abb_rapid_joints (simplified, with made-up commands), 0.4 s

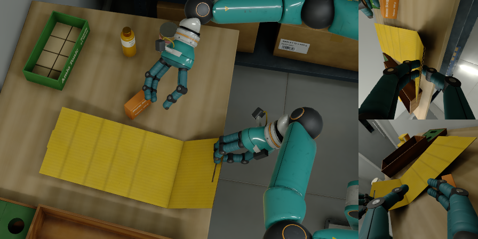R joints 83 44 -33 55 -67 63 -126, 711 -92 925, 27 86 -44, 79 -46 -41, 38, tips 0 -29 146, 12 27 147, -12 27 147. L joints 118 37 -90 113 -131 96 -72, 545 22 904, 72 17 -68, -69 1 -73, 0, tips 0 12 143, 12 -2 145, -12 -2 144. Torso joints 400. Base. Camera 551 533 2180, 7 -42 -91, -98 -17 0
T_ROB_R: MoveAbsJ [83.2,43.9,-33.5,55.5,-66.8,62.8,-126.4], v10, fine, tool0;
T_ROB_R: g_MoveTo 38.3;
T_ROB_R: Set_thumb [0.0,-28.5,145.8];
T_ROB_R: Set_index [11.5,26.8,146.8];
T_ROB_R: Set_middle [-11.5,26.8,146.8];
T_ROB_L: MoveAbsJ [118.3,37.3,-90.1,113.4,-130.7,96.1,-71.8], v10, fine, tool0;
T_ROB_L: g_MoveTo 0.0;
T_ROB_L: Set_thumb [0.0,11.5,143.4];
T_ROB_L: Set_index [11.5,-2.2,144.6];
T_ROB_L: Set_middle [-11.5,-2.3,144.5];
Set_torso [399.7];
Set_base [0.0,0.0,0.0];

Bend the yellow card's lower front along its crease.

T_ROB_R: MoveAbsJ [80.5,44.7,-32.4,55.5,-56.1,59.6,-85.7], v40, fine, tool0;
T_ROB_R: g_MoveTo 38.4;
T_ROB_R: Set_thumb [0.0,-29.0,146.0];
T_ROB_R: Set_index [11.5,27.4,146.7];
T_ROB_R: Set_middle [-11.5,27.4,146.7];
T_ROB_L: MoveAbsJ [118.6,28.8,-107.0,118.6,-145.9,101.9,-47.2], v200, fine, tool0;
T_ROB_L: Set_thumb [0.0,-15.7,127.1];
T_ROB_L: Set_index [11.5,19.5,131.7];
T_ROB_L: Set_middle [-11.5,18.2,132.2];
Set_torso [398.8];
